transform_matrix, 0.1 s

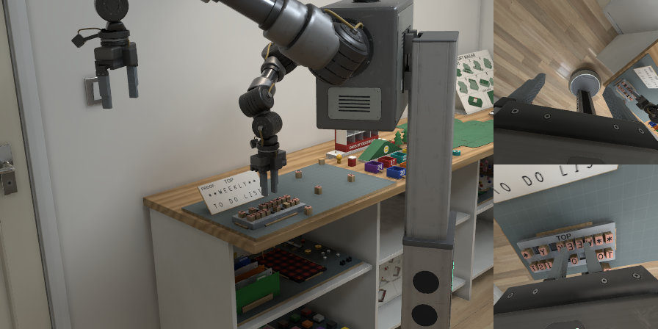R 378 -218 83, 0 0 -100, -48 -88 0, 30. L 564 290 472, 0 0 -100, 0 -100 0, 110. Base. Camera -202 1567 750, 33 -90 -30, -94 -33 -4
right matrix: 0.876 -0.483 0.001 0.378 -0.483 -0.876 0.002 -0.218 0.000 -0.002 -1.000 0.083; gripper: 0.030
left matrix: 1.000 0.000 -0.001 0.564 0.000 -1.000 -0.001 0.290 -0.001 0.001 -1.000 0.472; gripper: 0.110
base: 0.000 0.000 0.000

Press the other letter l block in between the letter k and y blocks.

right matrix: 0.888 -0.460 0.001 0.419 -0.460 -0.888 0.002 -0.263 0.000 -0.002 -1.000 0.097
left matrix: 1.000 0.000 0.000 0.563 0.000 -1.000 0.000 0.289 0.000 0.000 -1.000 0.473
